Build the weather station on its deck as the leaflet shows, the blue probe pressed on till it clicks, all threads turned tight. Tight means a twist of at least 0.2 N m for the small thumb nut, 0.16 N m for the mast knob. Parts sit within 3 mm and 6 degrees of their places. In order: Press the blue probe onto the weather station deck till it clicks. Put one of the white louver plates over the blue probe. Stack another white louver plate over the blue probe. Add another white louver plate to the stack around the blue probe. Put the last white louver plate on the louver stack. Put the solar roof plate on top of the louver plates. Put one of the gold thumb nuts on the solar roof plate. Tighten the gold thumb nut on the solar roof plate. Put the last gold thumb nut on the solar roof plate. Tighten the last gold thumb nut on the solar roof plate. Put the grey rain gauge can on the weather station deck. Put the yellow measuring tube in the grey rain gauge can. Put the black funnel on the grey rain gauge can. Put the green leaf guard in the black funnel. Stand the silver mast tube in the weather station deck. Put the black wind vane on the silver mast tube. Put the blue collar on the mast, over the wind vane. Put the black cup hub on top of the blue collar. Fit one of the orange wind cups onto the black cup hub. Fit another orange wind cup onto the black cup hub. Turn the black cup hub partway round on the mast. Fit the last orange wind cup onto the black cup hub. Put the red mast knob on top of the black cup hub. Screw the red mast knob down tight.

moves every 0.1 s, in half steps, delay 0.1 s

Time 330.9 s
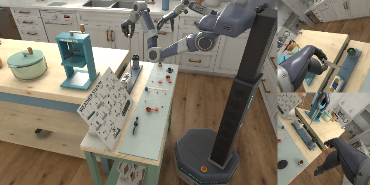C537 R550645646483598497403483481096t515488623i521606624m504606625r487607622l472604602e655628647 L481635594497600496571500430012t514466624i524439625m506440624r490457556l478458551e523639528

L501510498
L501510498
hold
hold
hold
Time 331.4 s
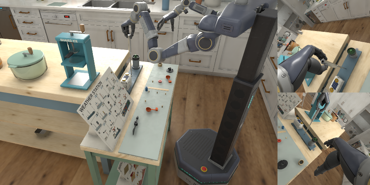C537 R550645646483598497403483481096t515488623i521606624m504606625r487607622l472604602e655628647 L481636594496600497571500430011t515466623i524439625m506440624r490457556l478458551e523640527

L498492499
L494482498501500498500
L484484497504500498500
L478494494507500498500
L485498495
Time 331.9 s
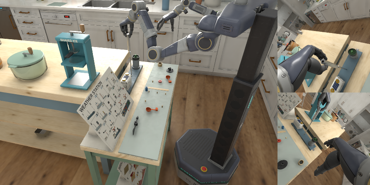C537 R550645646483598497403483481096t515488623i521606624m504606625r487607622l472604602e655628648 L478634594498600498571500430011t515466623i524439625m506440624r490457556l478458551e523638528

hold
hold
hold
hold
hold
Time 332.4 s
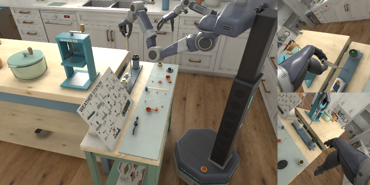C537 R550645646483598497403483481096t515488623i521606624m504606625r487607622l472604602e655628648 L477634594498600500571501430011t515466623i524439625m506440624r490457556l478458551e522638527

L504498498
hold
hold
hold
L506500500
L511500499
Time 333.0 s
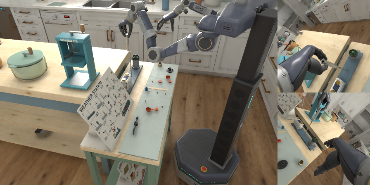C537 R550645646483598497403483481096t515488623i521606624m504606625r487607622l472604602e655628647 L477634594498600500571501430011t515466623i524439625m506440624r490457556l478458551e522638527

L517500499
L517500499503500500500
L514502499
L510500498
L507498498
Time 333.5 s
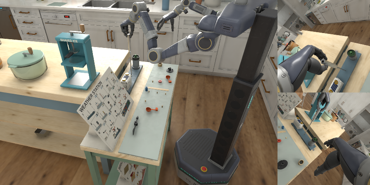C537 R550645646483598497403483481096t515488623i521606624m504606625r487607622l472604602e655628647 L480634594498600501571502430011t515466623i524439625m506440624r490457556l478458551e524640527

hold
hold
hold
hold
L500500497
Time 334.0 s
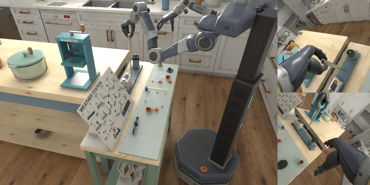C537 R550645646483598497403483481096t515488623i521606624m504606625r487607622l472604602e655628647 L481634594498600501571502430011t515466623i524439625m506440624r490457556l478458551e524640527

L500502497
hold
L503502497
L503504497
L503504497
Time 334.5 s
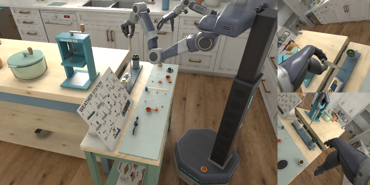C537 R550645646483598497403483481096t515488623i521606624m504606625r487607622l472604602e655628647 L481635594498600501571502430011t515466623i524439625m506440624r490457556l478458551e524641527

L501504498
L501506498i499506498m501502500
L501508498
hold
hold
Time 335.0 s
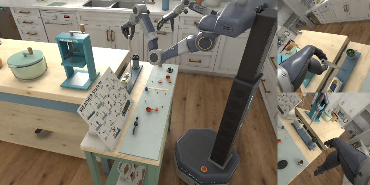C537 R550645646483598497403483481096t515488623i521606624m504606625r487607622l472604602e655628647 L481637594498600501571502430012t515466623i524439625m507439625r490457556l478458551e524642527

L503498497
hold
L503504497e497500495
L501528498
L500556497
L500576494504500495500
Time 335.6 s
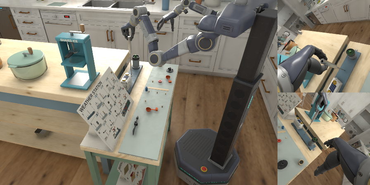C537 R550645646483598497403483481096t515488623i521606624m504606625r487607622l472604602e655628648 L481641594498600501571503430011t515466623i524440625m507439625r490457556l478458551e525644525

L498586493511500491500
L495588493517500483500
L495586493522502477500
L497590492525502474500i499504499m499504498
L497582492525500474500
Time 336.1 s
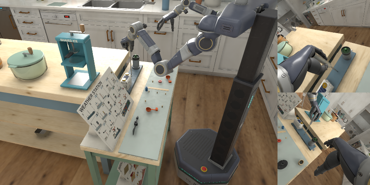C537 R550645646483598497403483481096t515488623i521606624m504606625r487607622l472604602e655628648 L481663594511598516571503429012t515466624i524440625m507439625r490457556l478458551e533657519

L497580492522500477500
L497576492521500481500
L498574493512500489500
L500570494
L501552496500500500500
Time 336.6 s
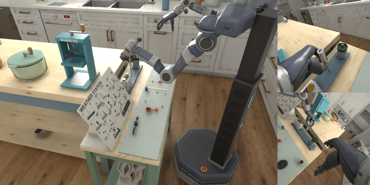C537 R550645646483598497403483481096t515488623i521606624m504606625r487607622l472604602e655628648 L480684593527591531571503429012t516466624i524439625m506439624r490457556l478458551e542665514

L501532496
L500512497t499492498i499507498m500503500
hold
hold
hold
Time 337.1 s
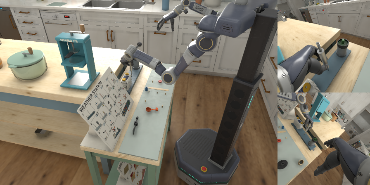C537 R550645646483598497403483481096t515488623i521606624m504606625r487607622l472604602e655628648 L480690593527591531571503430012t515466624i524439625m506439625r490457556l478458551e544667514

L500516497
L500534497
L501540496
L500538497
L500538497
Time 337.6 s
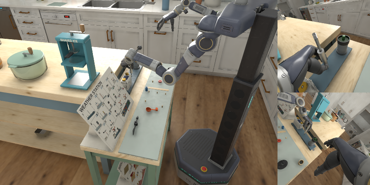C537 R550645647483598497403483481096t515488623i521606624m504606625r487607622l472604602e655628648 L480698593527591531571503430012t515466624i524439625m506439625r490457556l478458551e545668513

L500536497
L500528497
L500518497
L500508497
hold
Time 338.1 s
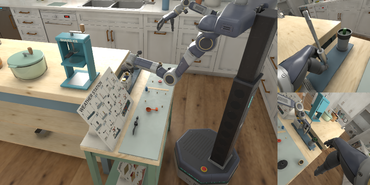C537 R550645646483598497403483481096t515488623i521606624m504606625r487607622l472604602e655628648 L480706593527591531571503430012t515466624i524439625m506439625r490457556l478458551e547669513

hold
Lt499496499i499504499m500501500
L500498497t500501500i500501500m500501500
Lt500502500i500498500m500498500
L498492496t500503500i500497500m500497500
L492466488t500503500i500496500m500496500e487492494
L483434477t500508500i500492499m500492500r500501502l500501501e477486490
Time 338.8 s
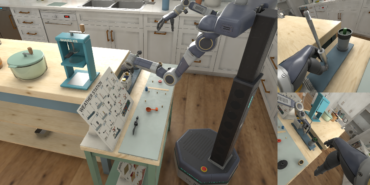C537 R550645646483599497403483481096t515488623i521606624m504606625r487607622l472604602e655628648 L480705593527591531571502430017t515469624i525436626m506437625r490457556l478458551e547669513

L474414469i499492499r500503503l501503503
L472410460t500506500i499495500r500502506l500502505
L484426436496494502500i499499500r500501504l500501503
L501448413493488502500l500500502
L514462398492486503500i500501500r500500502l500499503
